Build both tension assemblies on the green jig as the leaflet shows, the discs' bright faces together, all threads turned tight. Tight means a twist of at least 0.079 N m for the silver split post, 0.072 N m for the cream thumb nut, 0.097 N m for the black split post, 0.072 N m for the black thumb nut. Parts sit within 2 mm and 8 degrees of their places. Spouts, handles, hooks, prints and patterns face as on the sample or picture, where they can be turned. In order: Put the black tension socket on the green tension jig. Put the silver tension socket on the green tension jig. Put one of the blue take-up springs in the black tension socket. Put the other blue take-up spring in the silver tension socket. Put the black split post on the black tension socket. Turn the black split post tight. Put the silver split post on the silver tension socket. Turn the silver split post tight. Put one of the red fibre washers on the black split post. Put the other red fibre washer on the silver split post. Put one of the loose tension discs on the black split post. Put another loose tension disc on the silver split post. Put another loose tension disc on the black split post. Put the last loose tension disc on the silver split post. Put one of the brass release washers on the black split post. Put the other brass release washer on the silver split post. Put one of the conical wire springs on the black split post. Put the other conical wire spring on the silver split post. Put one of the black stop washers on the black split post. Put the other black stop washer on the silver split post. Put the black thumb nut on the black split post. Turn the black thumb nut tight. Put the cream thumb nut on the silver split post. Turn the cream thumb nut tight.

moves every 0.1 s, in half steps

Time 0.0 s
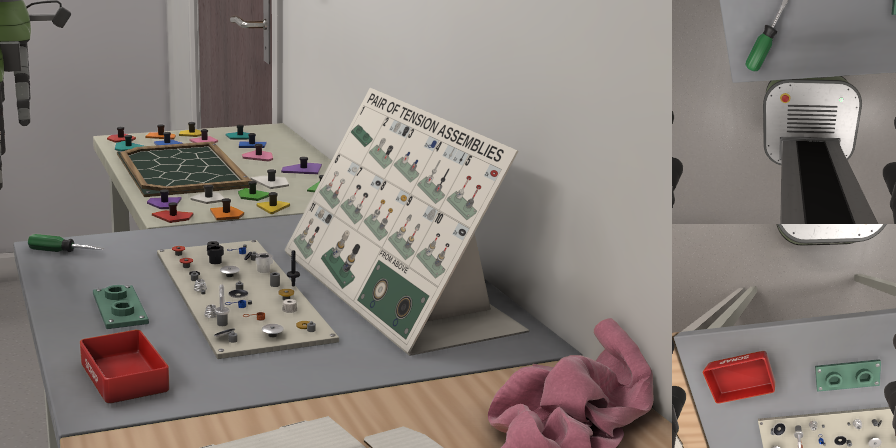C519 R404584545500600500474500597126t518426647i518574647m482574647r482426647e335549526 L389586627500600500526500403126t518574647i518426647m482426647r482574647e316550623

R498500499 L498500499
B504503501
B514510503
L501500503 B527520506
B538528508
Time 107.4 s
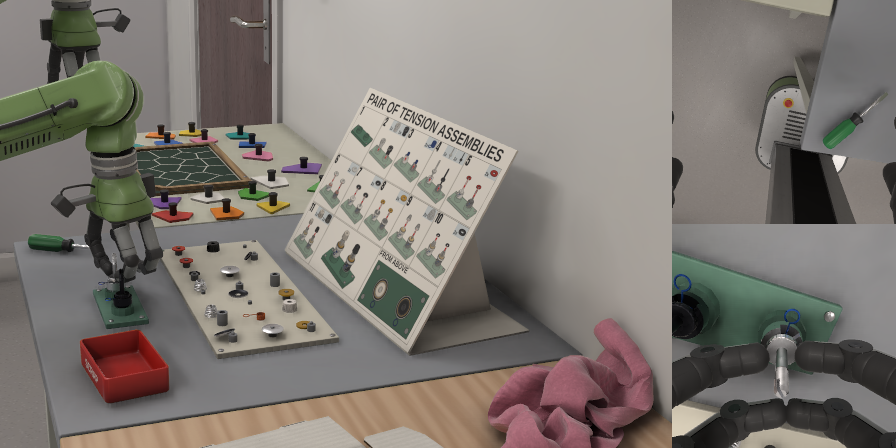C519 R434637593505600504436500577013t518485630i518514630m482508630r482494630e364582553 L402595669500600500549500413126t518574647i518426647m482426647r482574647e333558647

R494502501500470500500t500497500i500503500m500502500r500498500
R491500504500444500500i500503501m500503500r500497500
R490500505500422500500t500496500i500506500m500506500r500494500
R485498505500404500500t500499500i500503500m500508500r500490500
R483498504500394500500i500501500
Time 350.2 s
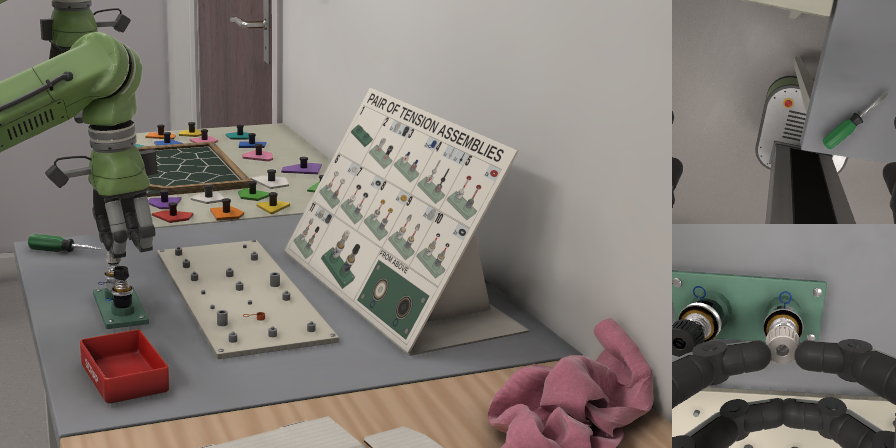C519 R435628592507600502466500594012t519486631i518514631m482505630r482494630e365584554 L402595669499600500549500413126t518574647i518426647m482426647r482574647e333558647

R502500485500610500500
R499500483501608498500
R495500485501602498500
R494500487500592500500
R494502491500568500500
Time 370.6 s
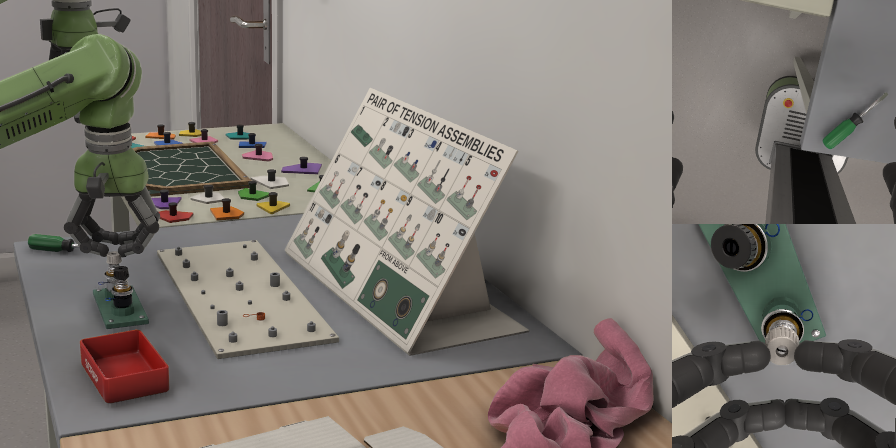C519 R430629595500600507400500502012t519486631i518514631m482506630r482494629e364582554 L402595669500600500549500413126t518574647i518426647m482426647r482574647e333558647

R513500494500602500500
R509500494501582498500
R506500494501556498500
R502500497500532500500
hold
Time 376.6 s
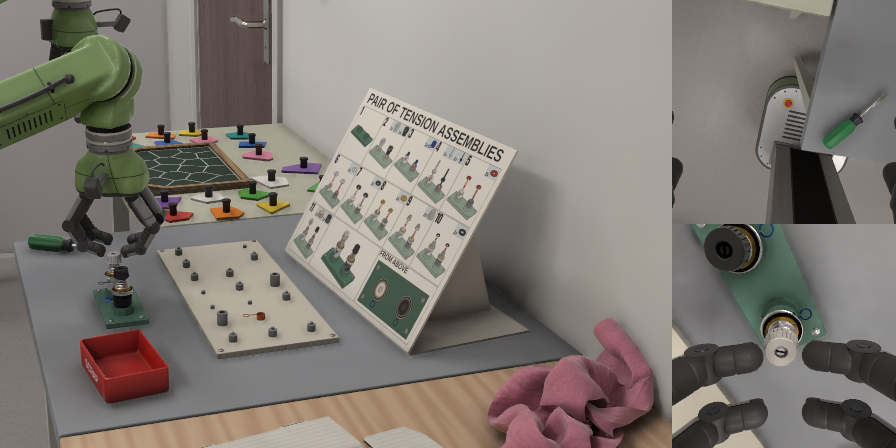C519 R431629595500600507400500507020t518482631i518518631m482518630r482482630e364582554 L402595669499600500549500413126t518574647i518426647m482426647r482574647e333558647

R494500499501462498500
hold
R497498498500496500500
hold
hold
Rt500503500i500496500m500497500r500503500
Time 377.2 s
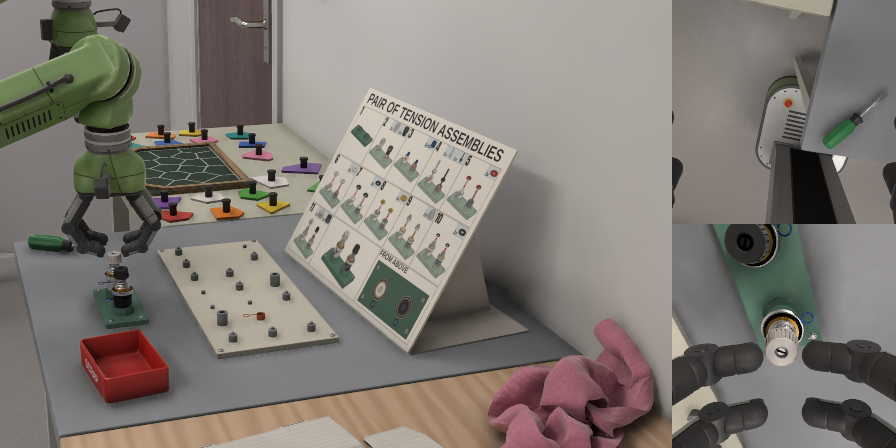C519 R430629595499600507401500490020t518482631i518518631m482518630r482482630e364581554 L402595669499600500549500413126t518574647i518426647m482426647r482574647e333558647

Rt500505500i500494500m500495500r500505500
Rr500505500
Rt500501500i500494499m500495500r500505500
Rt500498499i500499499m500495500r500505500
Rm500495500r500505500
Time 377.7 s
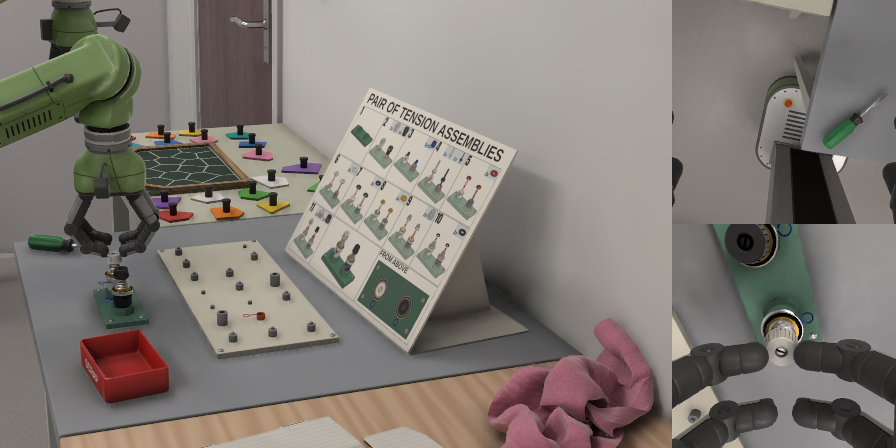C519 R430629595499600507401500490013t518484631i518513631m482511630r482489631e364581554 L402595669500600500549500413126t518574647i518426647m482426647r482574647e333558647

Rm500495500r500505500
R500500500m500495500r500505500
Rt500502500i500499499m500499499r500501499
Rt500505499i500494497m500496497r500504497
hold
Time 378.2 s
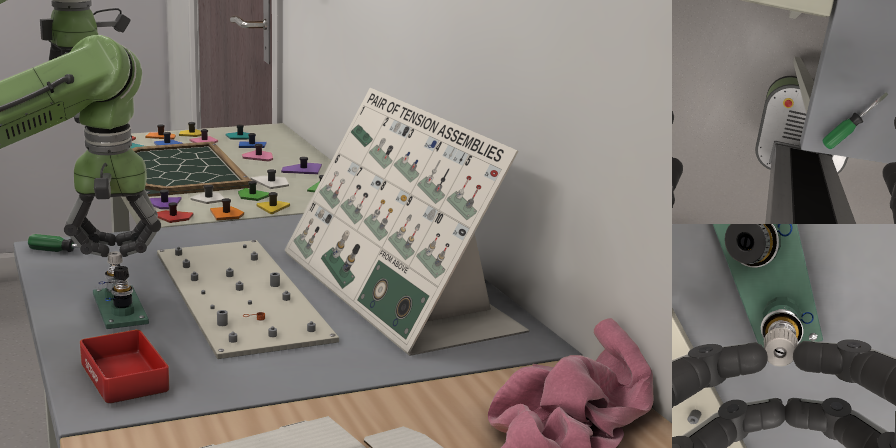C519 R430629595499600507401500490013t518484630i518513630m482507630r482493631e364581554 L402595669500600500549500413126t518574647i518426647m482426647r482574647e333558647

Rt500505499i500493498m500496498r500505498
Ri500493497
Rt500504498
R498500499500504500500m500496498
R498500499500508500500
R500500500500510500500
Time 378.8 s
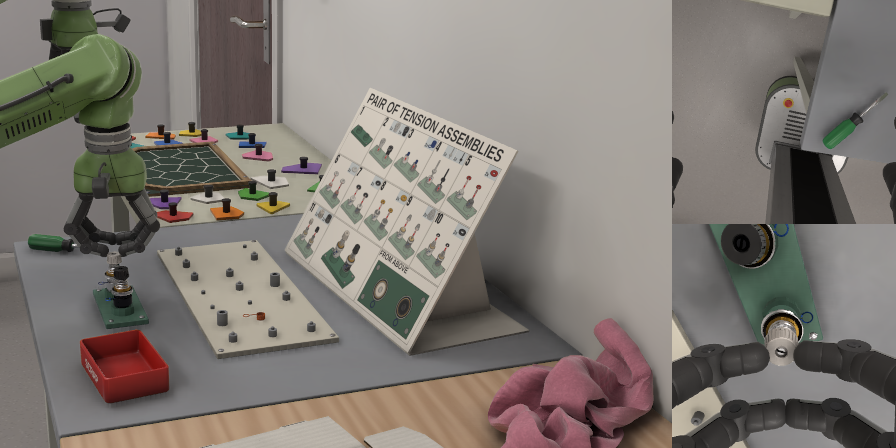C519 R430629595500600507400500494012t518485631i518513631m482507630r482494630e364581554 L402595669500600500549500413126t518574647i518426647m482426647r482574647e333558647

R500500500500512500500
R503500499500518500500
R503500499500526500500t500505498i500491496m500495497r500505497
R506500499500538500500
R508500498501564498500t500506497i500490495m500493496r500506496
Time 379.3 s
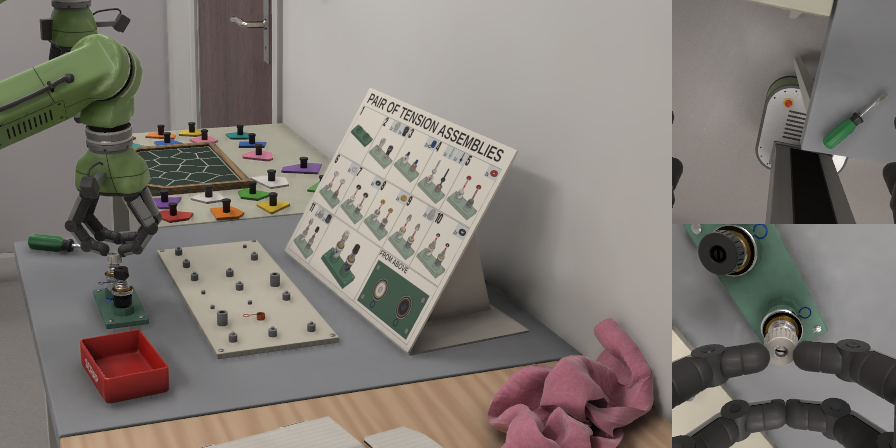C519 R431629595501600507402500518012t518485631i518513631m482506629r482495630e365582554 L402595669500600500549500413126t518574647i518426647m482426647r482574647e333558647

R512502496501588498500
R511502493500598500500t500507496i500488493m500492495r500508495
R511502490500596500500
R508502491500574500500t500508495i500487492m500490494r500509494
R504502493500546500500
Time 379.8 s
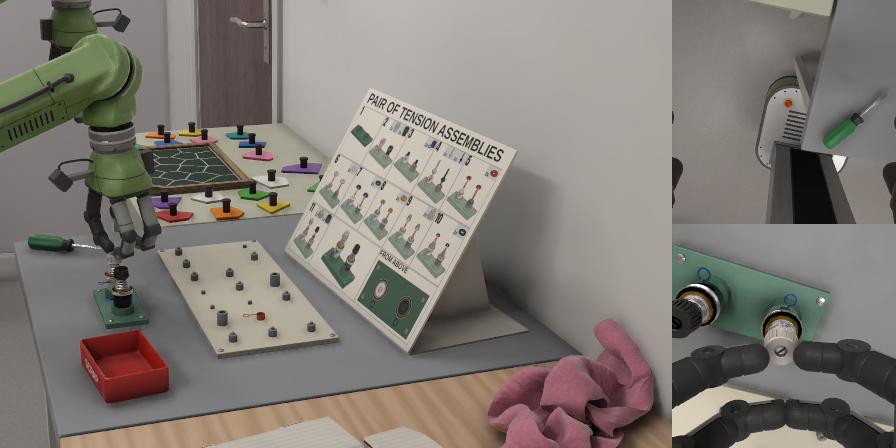C519 R434629593506600504438500578012t518485631i518513631m482506629r482495629e365583554 L402595669500600500549500413126t518574647i518426647m482426647r482574647e333558647

R500502496500522500500t501509494i500485491m500489493r500511493
hold
Rt501510494i500484490m500487492r500512492
hold
R498502499501502498500t500511493i500482489m500486491r500513491
R499502497501512498500
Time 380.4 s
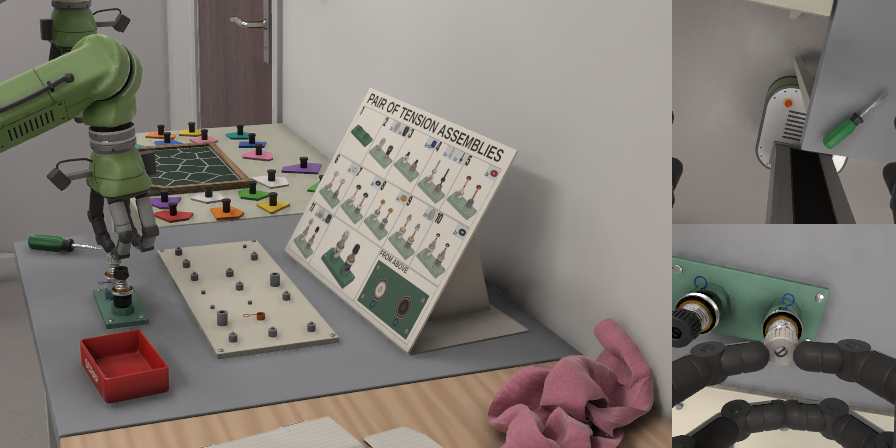C519 R434629593506600503445501584012t519485631i518513631m482505629r482495629e365584554 L402595669500600500549500413126t518574647i518426647m482426647r482574647e333558647

R500502496500520500500t499512493i500481488m500485490r500515490
R500502496500524500500
R500502496500522500500t499513492i500479487m500484489r500516489
hold
Rt501514491i500478486m500483488r500518487
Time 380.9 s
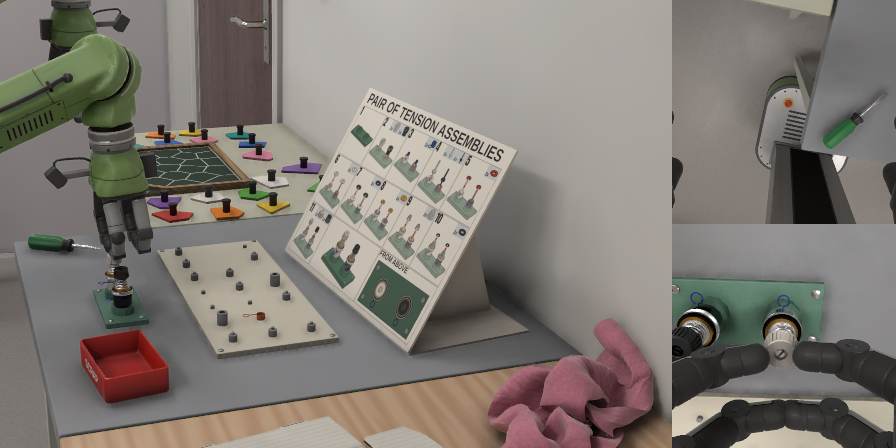C519 R434629592507600502460501592011t518485631i518513631m482505629r482495629e365584554 L402595669500600500549500413126t518574647i518426647m482426647r482574647e333558647

hold
hold
R501502498500510500500
R500502496500520500500
R500502496500526500500
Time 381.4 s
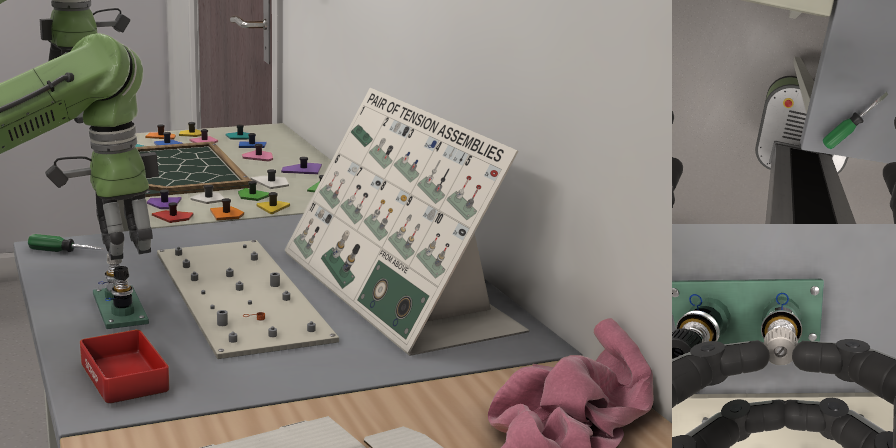C519 R435629592507600502466501594011t519485631i518513631m482505629r482495629e365584554 L402595669500600500549500413126t518574647i518426647m482426647r482574647e333558647

R500502496501524498500
R500502496501516498500
R499502497
hold
hold
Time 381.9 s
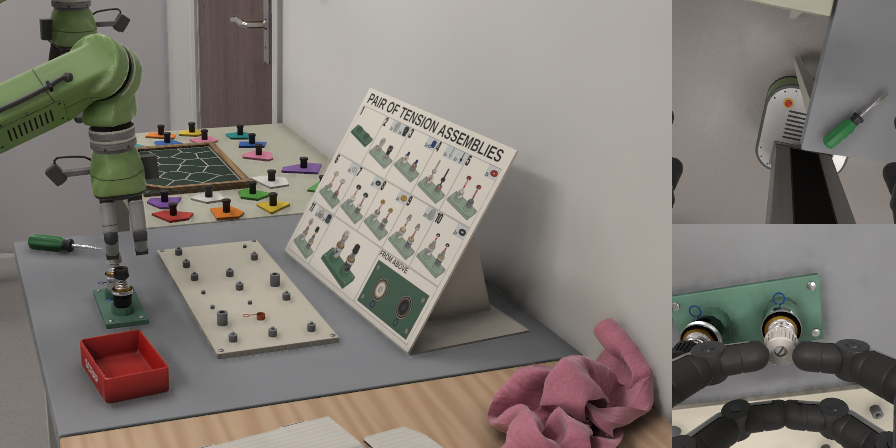C519 R435628591507600501477500597011t519485631i518513631m482505629r482495629e365584554 L402595669500600500549500413126t518574647i518426647m482426647r482574647e333558647

R499502497500510500500
R499502494500524500500
R498502492500544500500
R499502490500556500500
R499502490500550500500
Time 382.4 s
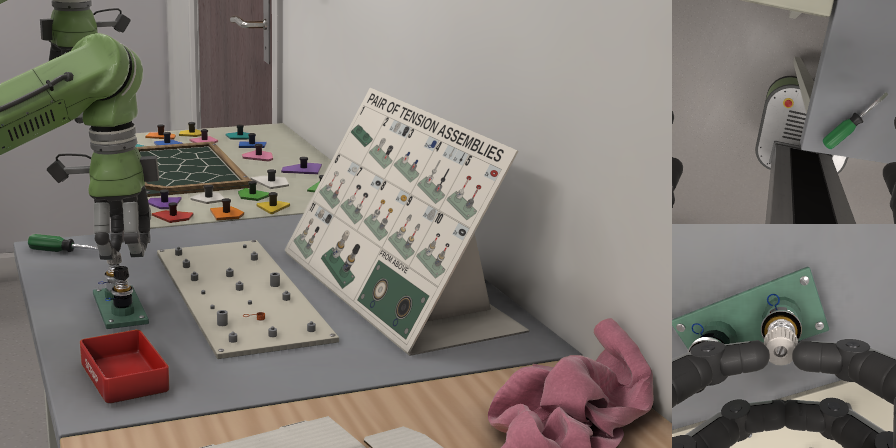C519 R435629590507600500499501600011t519485631i518513631m482505629r482495629e365584554 L402595669500600500549500413126t518574647i518426647m482426647r482574647e333558647

R498502492500536500500
R498502496500520500500
hold
hold
R498502496501512498500
